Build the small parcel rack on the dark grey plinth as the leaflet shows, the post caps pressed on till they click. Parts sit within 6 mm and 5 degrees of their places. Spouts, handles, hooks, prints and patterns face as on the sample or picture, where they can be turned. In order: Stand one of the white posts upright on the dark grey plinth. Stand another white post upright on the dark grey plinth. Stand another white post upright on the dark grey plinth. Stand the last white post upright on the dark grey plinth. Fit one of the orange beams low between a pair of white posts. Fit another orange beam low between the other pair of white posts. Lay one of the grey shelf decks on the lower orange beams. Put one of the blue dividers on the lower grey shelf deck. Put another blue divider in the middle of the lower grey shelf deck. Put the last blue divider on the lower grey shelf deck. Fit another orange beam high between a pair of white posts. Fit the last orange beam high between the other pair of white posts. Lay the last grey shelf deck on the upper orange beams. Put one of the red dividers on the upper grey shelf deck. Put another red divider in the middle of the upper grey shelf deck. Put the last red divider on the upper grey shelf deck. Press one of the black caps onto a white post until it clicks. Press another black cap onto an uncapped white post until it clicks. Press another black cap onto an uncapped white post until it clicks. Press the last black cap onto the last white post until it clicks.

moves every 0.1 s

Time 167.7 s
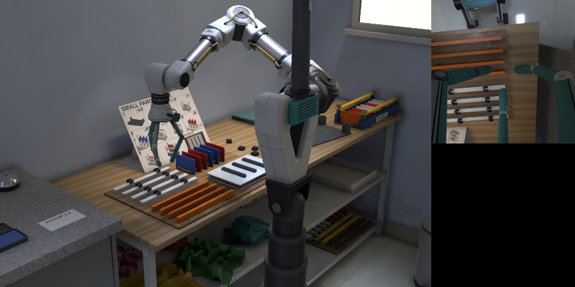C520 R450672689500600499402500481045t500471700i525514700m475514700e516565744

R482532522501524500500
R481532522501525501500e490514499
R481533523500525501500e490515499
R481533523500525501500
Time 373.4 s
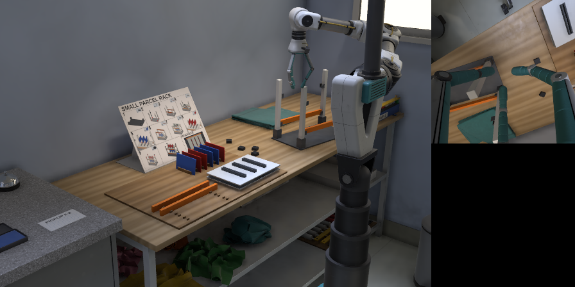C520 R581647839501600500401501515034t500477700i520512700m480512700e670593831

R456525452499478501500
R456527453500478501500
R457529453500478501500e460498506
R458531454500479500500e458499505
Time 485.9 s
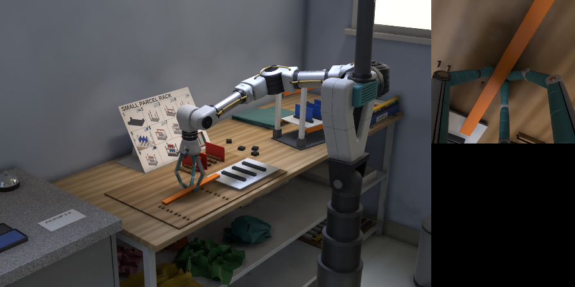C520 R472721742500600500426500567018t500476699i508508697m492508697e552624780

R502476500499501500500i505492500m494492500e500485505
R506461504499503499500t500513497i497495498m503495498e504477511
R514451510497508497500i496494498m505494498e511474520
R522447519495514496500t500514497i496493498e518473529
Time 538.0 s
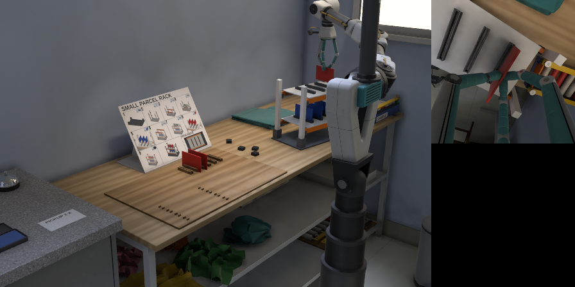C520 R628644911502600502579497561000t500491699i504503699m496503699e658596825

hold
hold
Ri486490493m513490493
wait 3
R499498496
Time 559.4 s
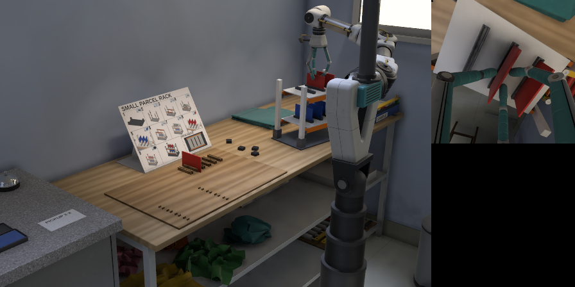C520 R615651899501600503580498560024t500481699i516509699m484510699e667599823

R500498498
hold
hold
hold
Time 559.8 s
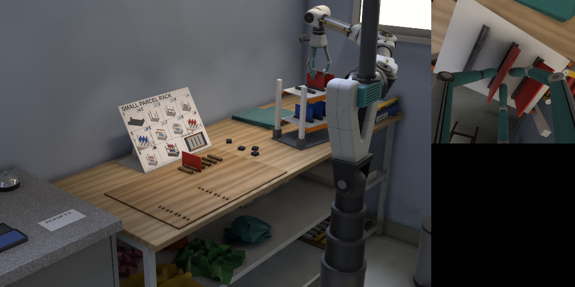C520 R615651899501600503580498560024t500481699i516509699m484510699e667599823

hold
hold
hold
hold
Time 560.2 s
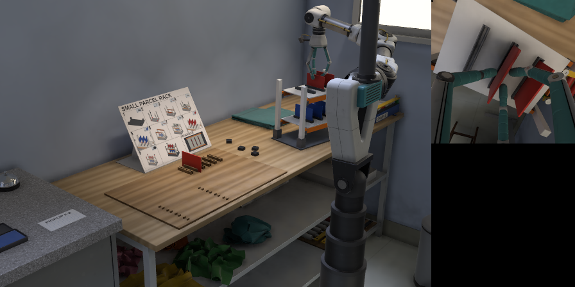C520 R615651899501600503580498560024t500481699i516509699m484510699e667599823

hold
hold
R500492497
R499486497
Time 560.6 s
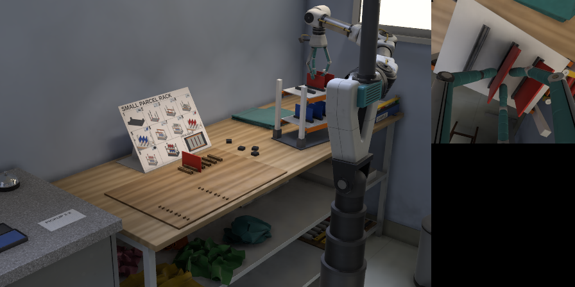C520 R615651899501600503580498560024t500481699i516509699m484510699e667599823

R495478494
R489475489
R475480480500499500500
R462487471
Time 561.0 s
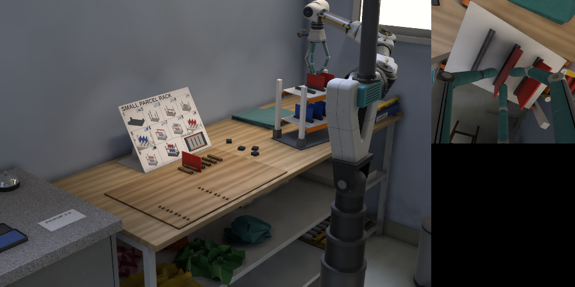C520 R611644897501600503580498560024t500481699i516509699m484510699e665597823

R451496463500498500500
R446503460500498500500e489496502
R445508458499497500500
R445510458
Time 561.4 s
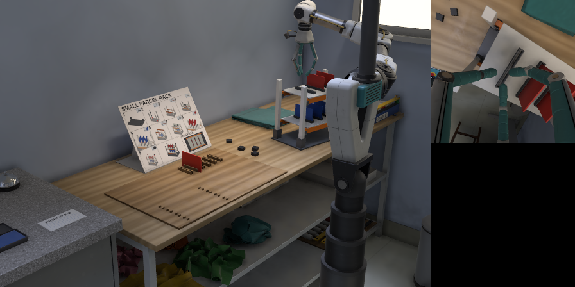C520 R594644885501600503579497562024t500481699i516509699m484510699e661596824

R444512458499497501500
R445514458
R445515458499497501500e476497504
R446515459
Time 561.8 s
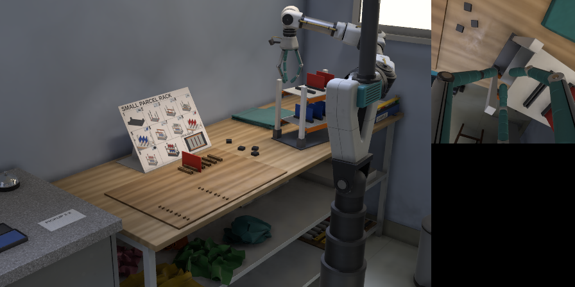C520 R575649871501600503577498564024t500481699i516509699m484510699e654595825

R445515459499498500500
R445517459499498500500
R445518459500497501500
R446518459500497501500e462500502
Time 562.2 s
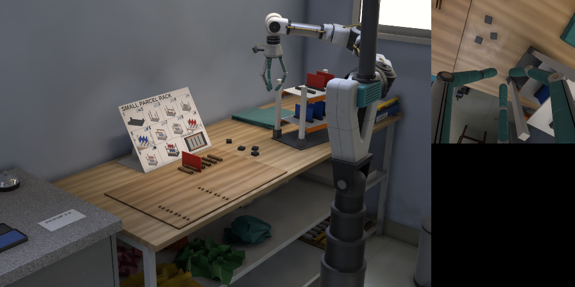C520 R557655858501600502575498566024t500481699i516509699m484510699e643594826

R446518459e461499500
R447519460500498500500
R447520460499498500500
R446520460499498501500
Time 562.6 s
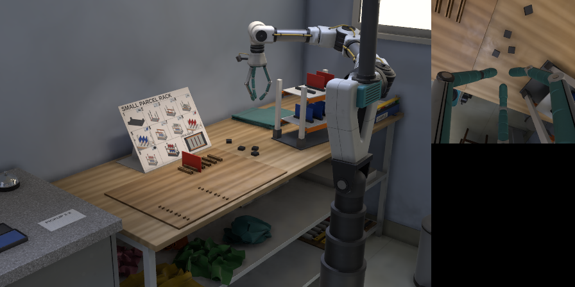C520 R538662845501600502573498568024t500481699i516509699m484510699e628594826

R446520460499498501500
R447521460500497501500e453507492
R447522460e451507489
R447523460500497501500e450506486
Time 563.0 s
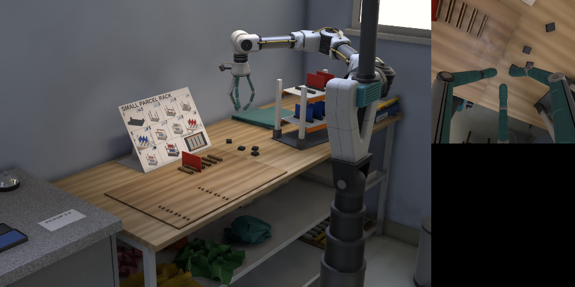C520 R522668833501600501572499570024t500481699i516509699m484510699e612596823

R448523460
R448523460500498501500
R448524461500498501500
R448525461500498501500
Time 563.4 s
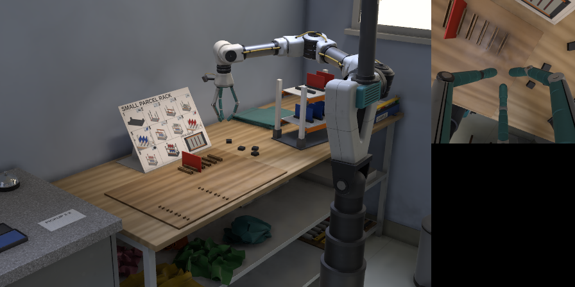C520 R504677820500600501570499572024t500481699i516509699m484510699e594599817

R448527461500497500500
R449528462e449520467
R449530462500498501500e449520463
R452532463500498501500e451522460
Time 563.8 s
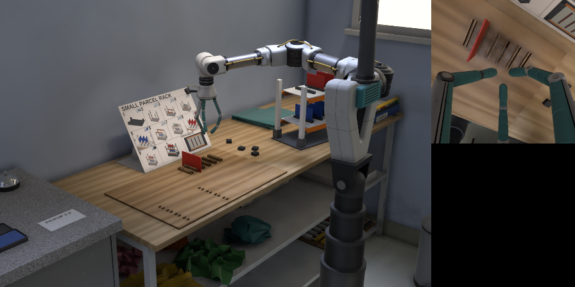C520 R485688806501600500568499574024t500481699i516509699m484510699e576605806

R457536467500498501500e455525459
R464537472
R476533482
R488525490
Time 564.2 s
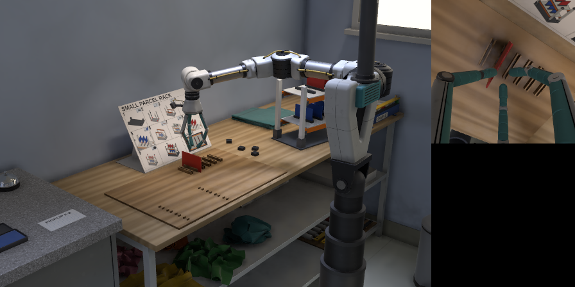C520 R471700797501600500566500575024t500481699i516509699m484510699e563613793

R497514496
R501507499
R501501499
hold
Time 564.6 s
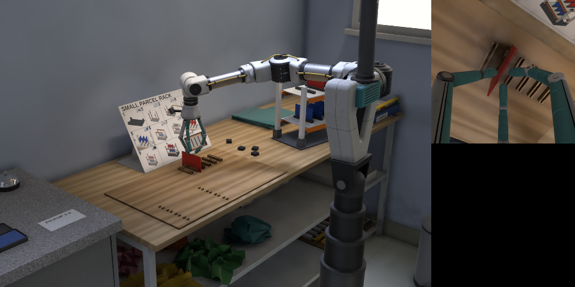C520 R470704796500600500566500575024t500481699i516509699m484510699e562616792

hold
hold
R502500498
R503502498
R502504498
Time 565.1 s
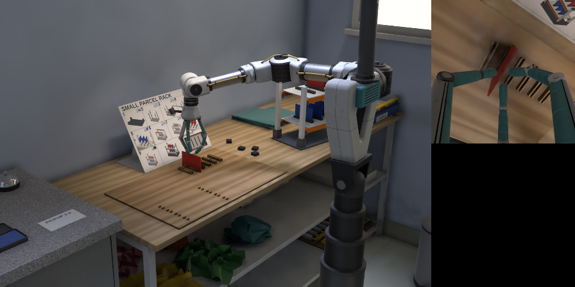C520 R471705796500600500566500575024t500481699i516509699m484510699e562616793

R501505499
R501506499
R501506498
R501506498
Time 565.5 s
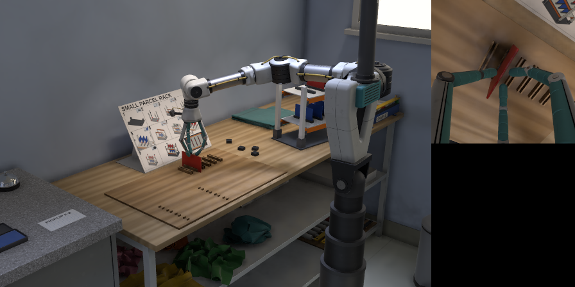C520 R471707796500600500566500575024t500481699i516509699m484510699e562617793

R501506499
R500505499
R500503499
R500501498
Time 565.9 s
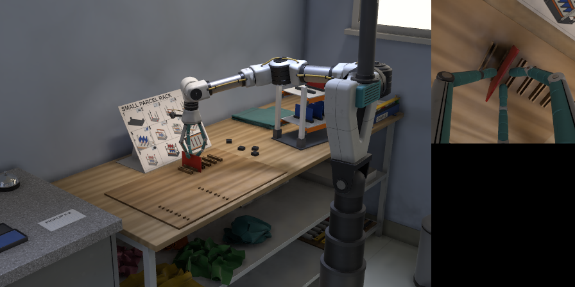C520 R471709796500600500566500575024t500481699i516509699m484510699e562619792

hold
R501499498
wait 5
R501499499
hold
hold
hold
Rt500504500i497498500m504498500
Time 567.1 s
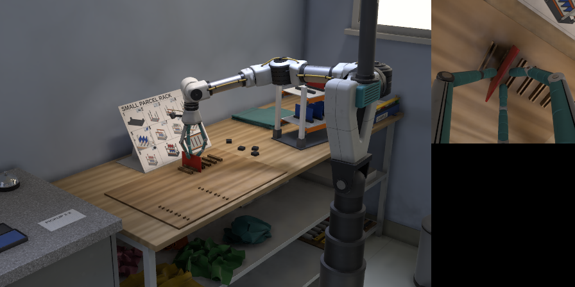C520 R471709796500600500566500575024t500481699i516509699m484510699e562619792

hold
Rt500504500i497498500m504498500
Rt500504500i496498500m504498500
Rt500504500m503498500
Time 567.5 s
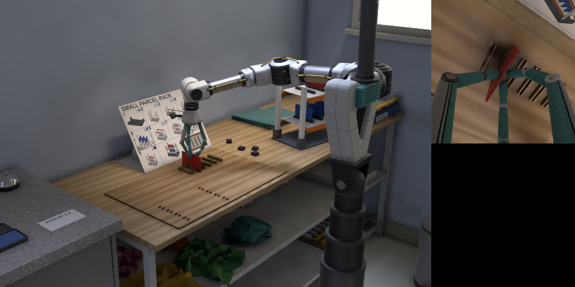C520 R471709796500600500566500575012t500487699i511506699m489507699e562619792

Rt500504500i496498500m503498500
Rt500504500i497498500m503498500
Rt500504500i497498500m503498500
Rt500499500i501500500m504497500
Ri501500500m504497500
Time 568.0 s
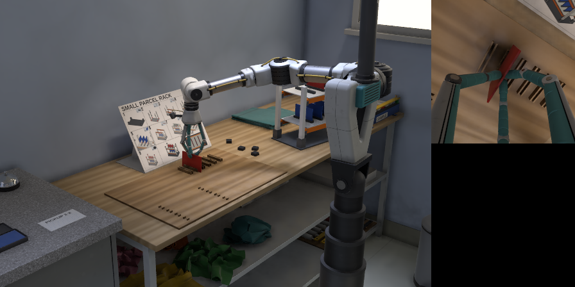C520 R471709796500600500566500575006t500490700i509505700m493505700e562619792

Rm505497500
Rt500503499i497498499m502498499
Rt500509497i491495496m507495496
Rt500513495i486492494m512492493
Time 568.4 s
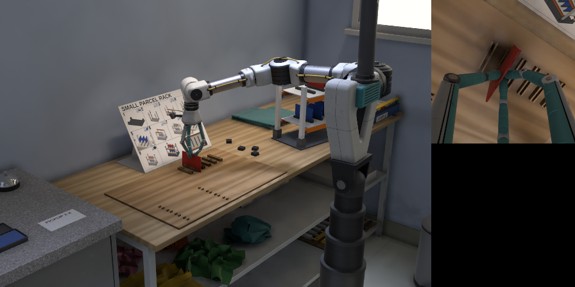C520 R471709796500600500566500575004t500489699i508504699m495503700e562619792

Rt500513495i487492494m513491493
Ri488492495
Rt500511496m512490494
hold
Ri488493495m513491494
hold
R501497499
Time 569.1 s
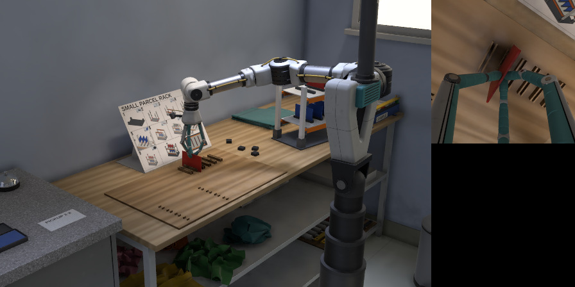C520 R471709796500600500566500575001t500491698i505504698m497503699e562619792

R501492499
R502484499
R506471502
R512460507e511476514
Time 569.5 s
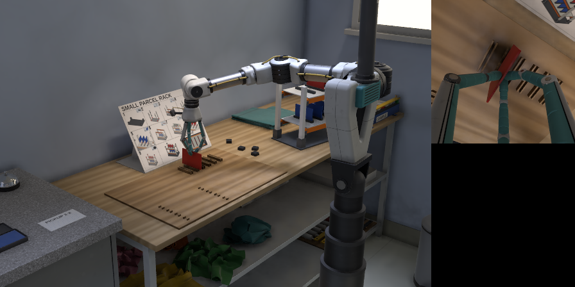C520 R471705796500600500566500575001t500491698i505504698m497503699e563617794

R522453515500501500500
R532451522
R540453526500502499500
R543455529500502499500
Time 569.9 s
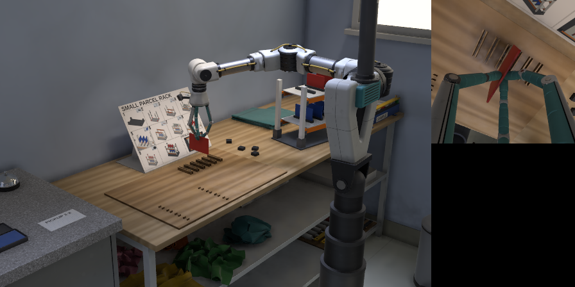C520 R480690803500600501567500574001t500491698i505504698m497503699e573607804

R545457530500502499500e542475530
R546459531500502499500
R547460531500502499500
R547461531500502499500
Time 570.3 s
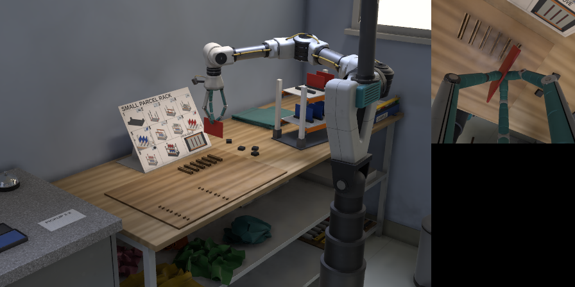C520 R496676814500600501569499572001t500491698i505504698m497503699e588598814

R548462532500502499500
R548463533500502499500e545485517
R548464533e544484514
R548465533500502499500
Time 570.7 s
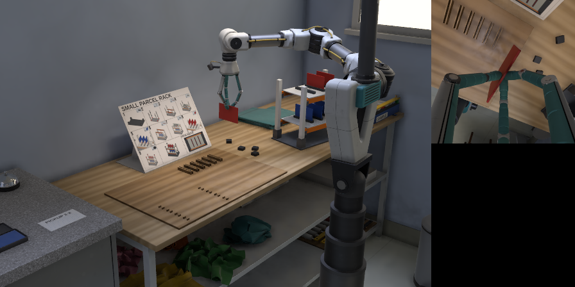C520 R512664826500600501571499571001t500491698i505504698m497503699e604593820

R549466533500502499500
R549466533500502499500
R550467533500502499500
R550467533500502499500
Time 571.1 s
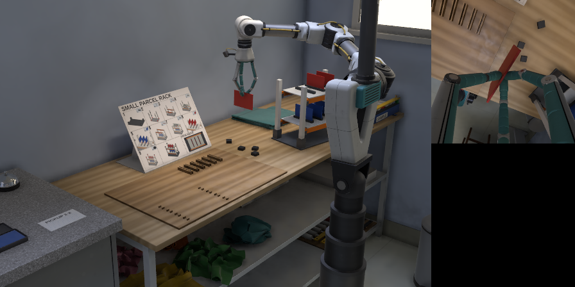C520 R529653838501600501572499569001t500491698i505504698m497503699e619590824

R550469534501502499500e539493504
R551470535501502499500e537495503
R551471535501502499500e537495501
R552472535500502500500e534497501
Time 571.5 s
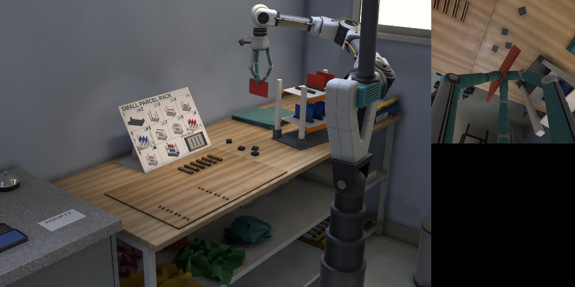C520 R546643850501600501574498568001t500491698i505504698m497503699e632588825

R552473535500502500500
R552474535500502499500
R553476535501503499500
R553478536
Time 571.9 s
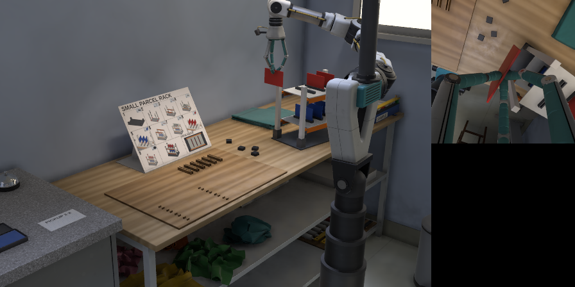C520 R561635861501600501575499566001t500491698i505504698m497503699e643587825

R554480537501502499500
R554483537500502499500e521501497
R555488537500502499500e520501497
R554494537501502499500
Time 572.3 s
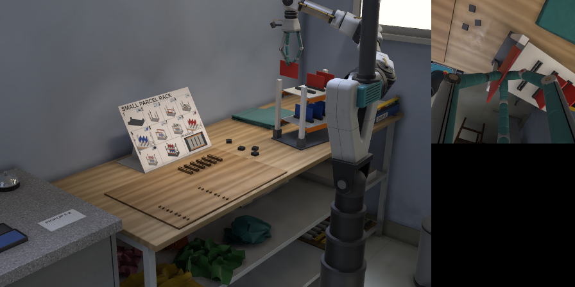C520 R582629876501600501577498564001t500491698i505504698m497503699e651588824

R554506536501502499500
R550518533501502499500
R539531525
R526539516
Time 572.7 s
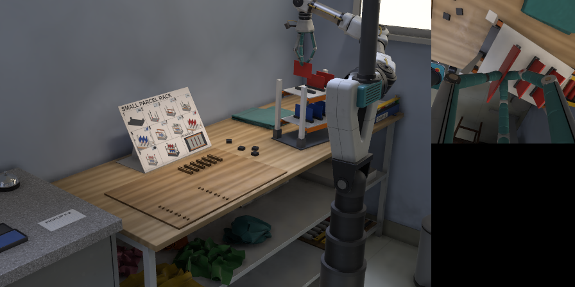C520 R599634888502600501578498562001t500491698i505504698m497503699e658592824

R513536507501501500500
R505527502
R501514499
hold
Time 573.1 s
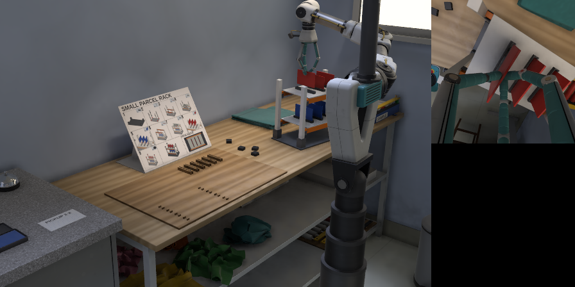C520 R602645890502600502579497561001t500491698i505504698m497503699e662597824

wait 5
R500498497
hold
hold
hold
R500500498
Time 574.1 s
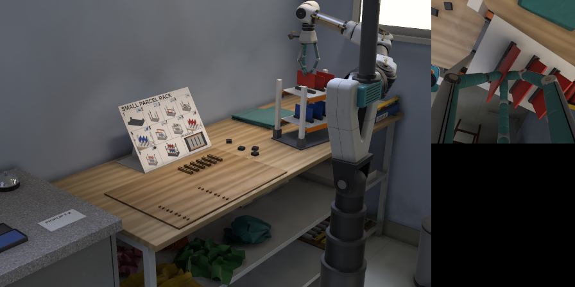C520 R602645890502600502579497561001t500491698i505504698m497503699e662597824

R500502497
R500504497
R501504497500501501500
R501505497
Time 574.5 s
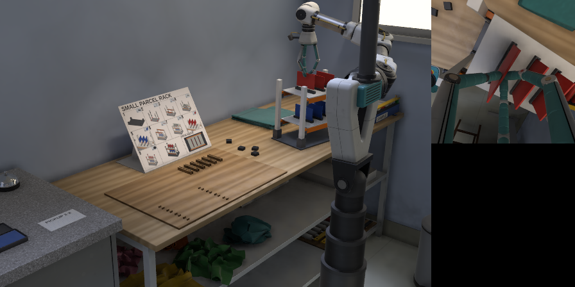C520 R602646890502600502579497561001t500491698i505504698m497503699e663597824

R501505497
R500506498
R500506498
R500506498e500499500
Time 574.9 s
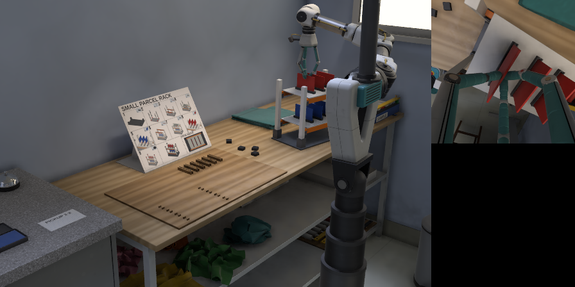C520 R602649889501600502580498561001t500491698i505504698m497503699e664598824

R500505498
R500504498
R500503498
R500502498
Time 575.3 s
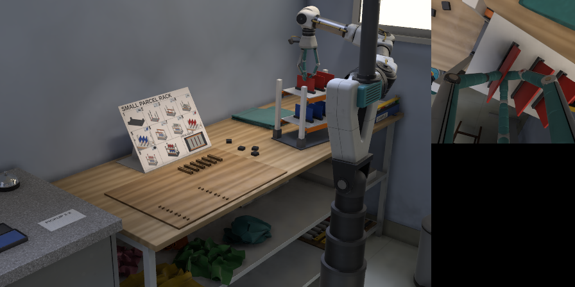C520 R602651889501600502580498561001t500491698i505504698m497503699e664598823

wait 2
Rt500505499i494496498m507495497
Rt500499500i500499500m500500501
Ri501500500m499500500
Rt500499500i501501500m499501500
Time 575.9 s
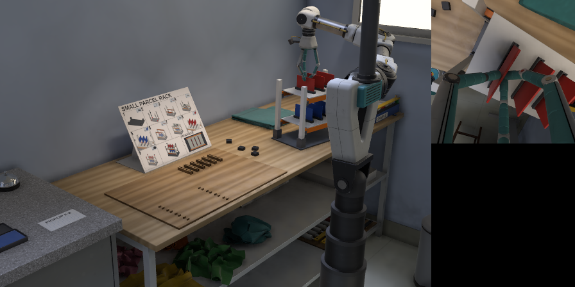C520 R602651889501600502580498561003t500490699i507504698m496504700e665598823

Rt500499500i502501500m498501500
Rt500498500i502501500m498501500
Rt500490500i508504500m488506500
Rt500485501i513507501m484508500
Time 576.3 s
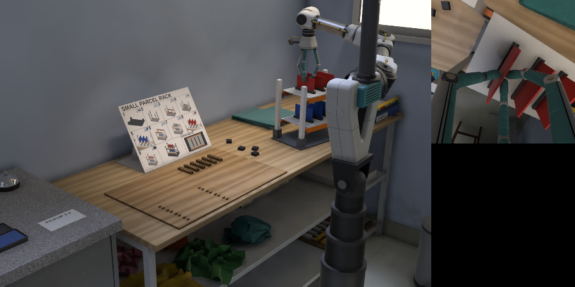C520 R602652889501600502580498561012t500485699i510506698m491507699e665598823

Rt500485501i514508501m484508500
Rt500493500
Ri505502500
Ri502501500
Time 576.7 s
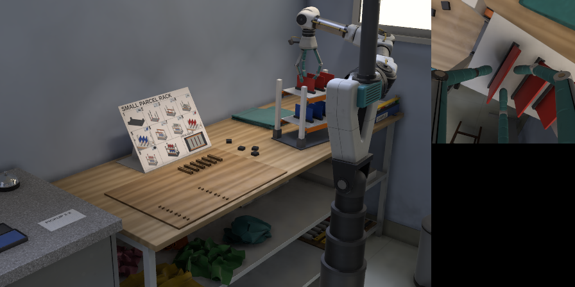C520 R602652889501600502580498561043t500472699i524514699m476515699e665598823

Rt500499500
hold
hold
hold
R500492498
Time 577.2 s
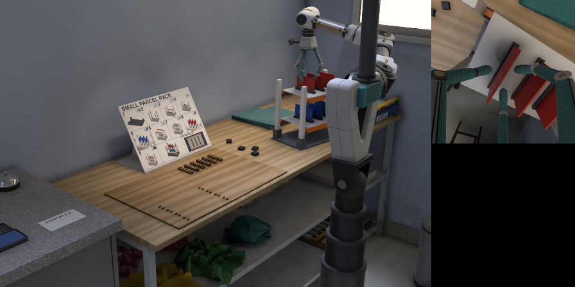C520 R602652889501600502580498561045t500471699i525514699m475515699e665598823

R499484498
R494473495500498500500
R486466490500496500500
R471469481500493500500
